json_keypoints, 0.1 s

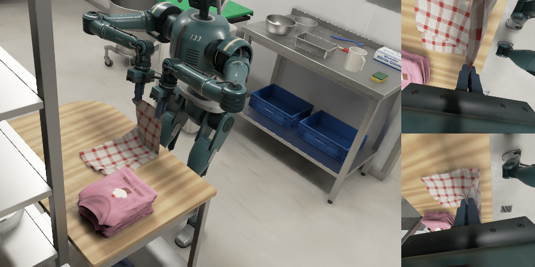R 342 -4 997, 21 18 -96, -98 1 -22, 4. L 337 127 989, 20 0 -98, -98 0 -20, 4. Base. Camera 1255 1126 1892, -62 -52 -58, -71 69 14
{"right": {"points": [315.9, -25.7, 1112.8, 353.1, -4.5, 1000.0, 329.9, -4.3, 994.9]}, "left": {"points": [313.3, 126.7, 1106.3, 325.2, 126.5, 986.3, 348.5, 126.5, 991.0]}, "base": [0.0, 0.0, 0.000]}

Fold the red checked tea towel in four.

{"right": {"points": [319.4, -26.3, 1109.8, 357.4, -5.1, 997.2, 332.8, -4.8, 991.8]}, "left": {"points": [316.6, 127.0, 1102.4, 329.8, 126.9, 982.6, 350.2, 126.8, 986.7]}}
